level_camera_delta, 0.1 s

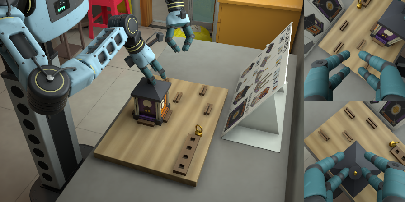R -9 607 904, 39 90 19, 45 -1 -89, 37, tips 19 -26 131, 19 27 131, -19 19 132, -19 -17 132. L 90 600 1069, 12 87 -49, -97 0 -23, 15, tips 19 15 131, 19 -15 131, -19 -16 131, -19 15 131. Base. Camera 798, -2 62 78, 100 3 0

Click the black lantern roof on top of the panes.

R500500500500500500501i500500500m500511500r500488500 L500500500500500500501t500500500i500500500m500500500r500501500 B500500500
